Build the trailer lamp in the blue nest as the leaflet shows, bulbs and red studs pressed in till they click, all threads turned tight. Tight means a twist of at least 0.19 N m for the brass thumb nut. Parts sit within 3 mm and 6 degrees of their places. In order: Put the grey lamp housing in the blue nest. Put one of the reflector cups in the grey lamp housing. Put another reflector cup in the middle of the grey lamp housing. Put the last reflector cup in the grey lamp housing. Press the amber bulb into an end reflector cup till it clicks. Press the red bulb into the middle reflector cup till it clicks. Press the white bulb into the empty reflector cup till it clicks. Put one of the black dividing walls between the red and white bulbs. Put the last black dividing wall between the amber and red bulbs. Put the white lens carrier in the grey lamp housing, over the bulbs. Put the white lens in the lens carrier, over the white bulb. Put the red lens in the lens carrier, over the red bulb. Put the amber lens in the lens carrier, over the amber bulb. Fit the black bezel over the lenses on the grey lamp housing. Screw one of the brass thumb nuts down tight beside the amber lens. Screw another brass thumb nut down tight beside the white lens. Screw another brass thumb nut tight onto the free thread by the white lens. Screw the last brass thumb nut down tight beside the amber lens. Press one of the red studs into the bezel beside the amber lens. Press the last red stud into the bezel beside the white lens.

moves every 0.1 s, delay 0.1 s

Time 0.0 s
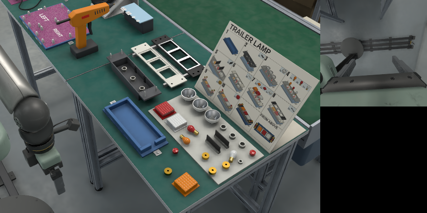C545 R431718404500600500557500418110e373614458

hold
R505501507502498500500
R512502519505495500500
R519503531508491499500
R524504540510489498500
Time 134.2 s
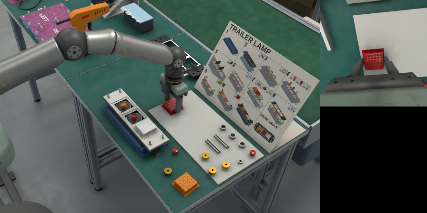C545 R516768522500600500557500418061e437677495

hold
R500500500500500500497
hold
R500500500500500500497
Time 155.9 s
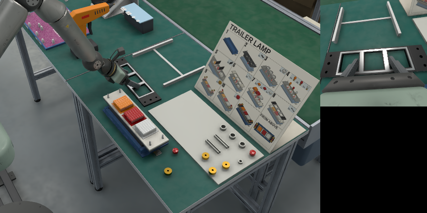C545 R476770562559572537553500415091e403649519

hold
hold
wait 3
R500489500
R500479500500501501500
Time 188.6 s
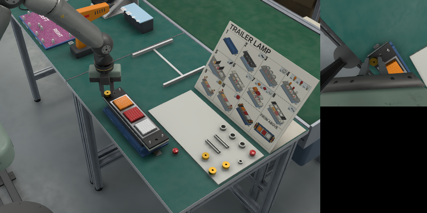C545 R455755523500600500600500494024e401630493

R500500500500553500500
R500500500500554500500
R500500500500554500500
R500500500500554500500
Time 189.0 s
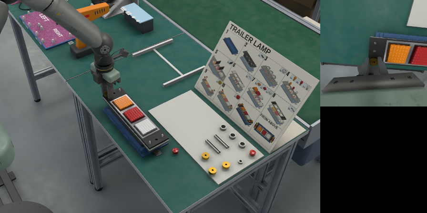C545 R455755523500600500554500416024e396631501

R500500500499554500500
R500501500499554500500
R500501500500554500500
R500501500500554500500
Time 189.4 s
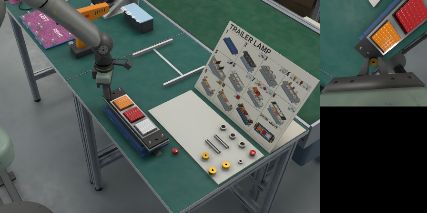C545 R455755523500600500484500401024e393632507

R500501500500554500500
R500501500500554500500e488509520
R500501500500553500500
R500501500499553500500
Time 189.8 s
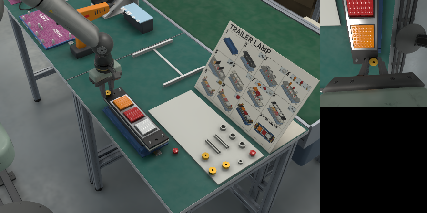C545 R455755523500600500416500446024e389635514

R500501499499554500500
R500501499500550500510
R500500499500531500500
hold
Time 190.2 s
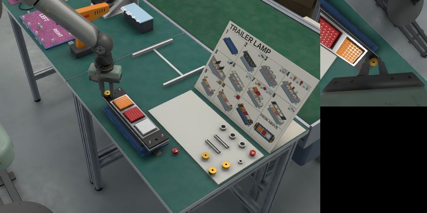C545 R455755523500600501403500524029e385640522

hold
R500500500500496500500
R500500500500477500500
R500500500500456500500
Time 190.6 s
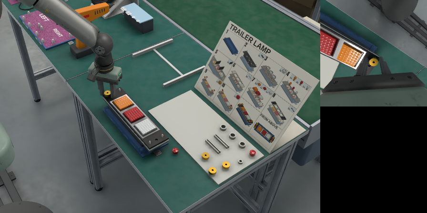C545 R455755523500600500403500525034e385639521

R500500500500448500500
R500500500500446499500
R500500500500446500500
R500500500500446500500
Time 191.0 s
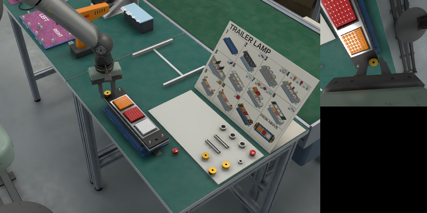C545 R455755523500600500410500457034e388636515

R501500500500446500500e509494486
R500500500500446500500
R500500501500446500500
R500499499500446500500
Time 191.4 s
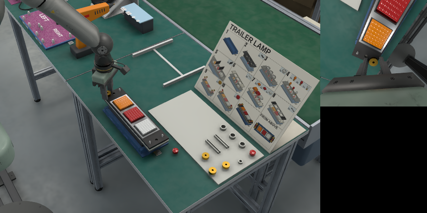C545 R455755523500600500482500402034e394632506

R500499500500447500500
R500500500500447500500
R500500500500446500500
R500500500500446500500
